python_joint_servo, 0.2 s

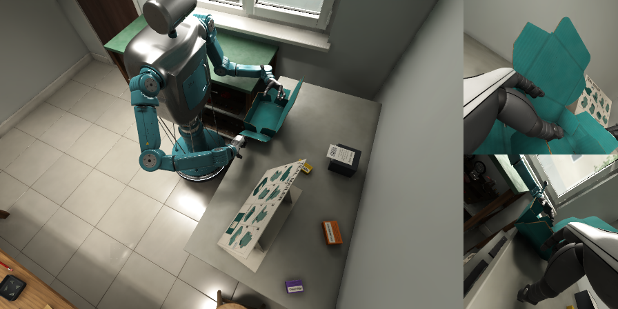R joints 38 49 -41 99 102 -53 -76, 483 -161 842, 26 33 -91, 0 94 34, 53, tips 15 0 124, 15 94 125, 6 43 74. L joints 11 12 16 84 103 -68 -8, 488 203 862, 3 -100 -6, -99 -2 -12, 69, tips 19 -9 127, 21 -89 128, 6 -97 125. Torso joints 271. Base. Camera 744 -709 1805, -27 44 -86, 90 44 -6
right.servo_j([0.670, 0.850, -0.710, 1.722, 1.780, -0.924, -1.331])
right.gripper.move(0.053)
right.move_thumb(0.015, 0.000, 0.124)
right.move_index(0.015, 0.094, 0.125)
right.move_middle(0.006, 0.043, 0.074)
left.servo_j([0.199, 0.212, 0.275, 1.461, 1.790, -1.195, -0.147])
left.gripper.move(0.069)
left.move_thumb(0.019, -0.009, 0.127)
left.move_index(0.021, -0.089, 0.128)
left.move_middle(0.006, -0.097, 0.125)
torso.move(0.271)
base.move(0.000, 0.000, 0.000)

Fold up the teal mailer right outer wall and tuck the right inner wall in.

right.servo_j([0.671, 0.850, -0.711, 1.723, 1.779, -0.924, -1.328])
right.gripper.move(0.054)
right.move_index(0.015, 0.093, 0.125)
left.servo_j([0.216, 0.205, 0.272, 1.405, 1.832, -1.207, -0.241])
left.gripper.move(0.070)
left.move_thumb(0.016, -0.009, 0.126)
left.move_index(0.021, -0.091, 0.126)
left.move_middle(0.004, -0.096, 0.126)
